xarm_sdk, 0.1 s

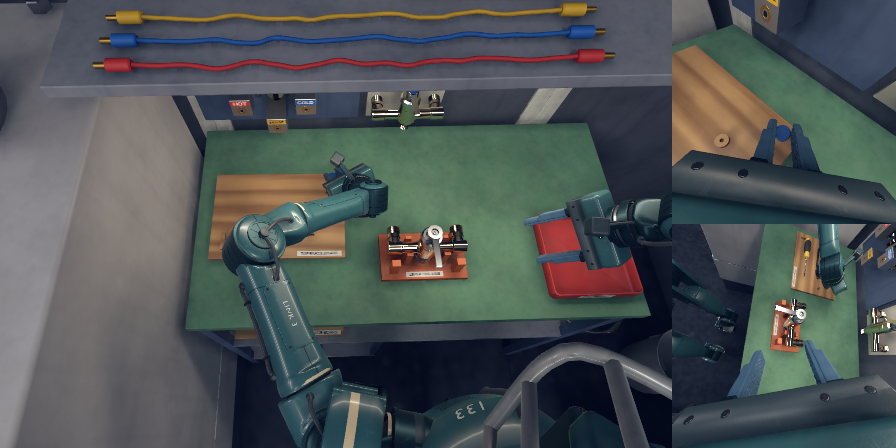R 417 -57 324, 5 56 -83, 80 47 37, 56. L 614 341 83, 56 51 -66, 68 -74 0, 21. Base. Camera 88 240 994, 40 7 -91, 19 -98 1
right.set_servo_cartesian([417.0, -56.9, 323.8, 155.9, -25.1, 131.1])
right.set_gripper_position(433)
left.set_servo_cartesian([614.5, 341.4, 82.8, -179.8, -49.1, 42.4])
left.set_gripper_position(159)
base.move(0.0, 0.0, 0.0)

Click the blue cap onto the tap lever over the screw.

right.set_servo_cartesian([417.1, -57.0, 323.8, 155.9, -25.1, 131.1])
left.set_servo_cartesian([607.8, 331.6, 89.8, -179.8, -49.1, 37.9])
left.set_gripper_position(0)
